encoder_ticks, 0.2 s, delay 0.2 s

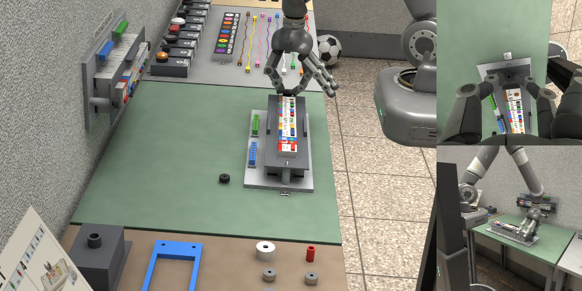R joints 29 26 -18 124 7 37 122, 363 -310 95, 0 0 -100, -98 20 0, 18, tips 0 -22 176, 30 124 157, 0 20 179, -30 125 157. Torso joints 822. Camera 418 1530 837, 7 -89 -45, -100 -9 4
2383,2348,1839,3463,2123,2464,3438,18,0,-22,176,30,124,157,0,20,179,-30,125,157,822

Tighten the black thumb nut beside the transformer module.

2325,2346,1777,3461,2149,2484,3663,6,0,-17,175,30,125,157,0,13,177,-30,125,157,821
